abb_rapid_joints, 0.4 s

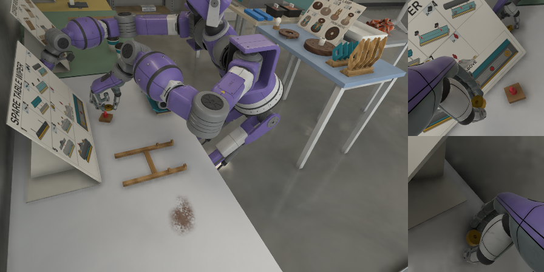R joints 118 31 -82 56 80 -53 4, 739 -176 794, 0 0 -100, 93 38 0, 40, tips 15 19 124, 24 75 125, 6 74 125, -10 40 66. L joints 124 45 -78 118 62 -79 57, 541 84 884, 0 0 -100, -96 28 0, 19, tips 14 -27 125, 23 -61 125, 6 -61 125, -10 -43 56. Torso joints 265. Base. Camera 615 851 1428, -39 -64 -66, -90 43 11
T_ROB_R: MoveAbsJ [118.0,30.5,-81.7,56.2,79.6,-52.6,3.8], vmax, fine, tool0;
T_ROB_R: g_MoveTo 40.4;
T_ROB_R: Set_thumb [15.3,19.1,124.1];
T_ROB_R: Set_index [23.7,74.7,125.1];
T_ROB_R: Set_middle [6.1,74.2,125.2];
T_ROB_R: Set_ring [-10.1,40.0,65.7];
T_ROB_L: MoveAbsJ [123.8,44.6,-78.0,117.9,62.4,-79.3,57.2], vmax, fine, tool0;
T_ROB_L: g_MoveTo 19.2;
T_ROB_L: Set_thumb [14.2,-27.1,124.6];
T_ROB_L: Set_index [23.5,-61.0,125.4];
T_ROB_L: Set_middle [6.0,-61.5,124.7];
T_ROB_L: Set_ring [-10.2,-42.8,55.9];
Set_torso [265.1];
Set_base [0.0,0.0,0.0];

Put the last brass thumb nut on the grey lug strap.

T_ROB_R: MoveAbsJ [118.0,30.6,-81.7,56.3,79.6,-52.5,3.8], vmax, fine, tool0;
T_ROB_R: g_MoveTo 31.0;
T_ROB_R: Set_thumb [15.3,24.1,124.1];
T_ROB_R: Set_index [23.7,70.7,125.1];
T_ROB_R: Set_middle [6.0,69.2,125.1];
T_ROB_R: Set_ring [-10.2,40.1,65.4];
T_ROB_L: g_MoveTo 3.8;
T_ROB_L: Set_thumb [16.1,-38.6,121.7];
T_ROB_L: Set_index [22.8,-54.2,123.6];
T_ROB_L: Set_middle [5.9,-57.0,123.1];
T_ROB_L: Set_ring [-10.2,-42.8,55.7];
Set_base [-0.1,0.0,0.0];
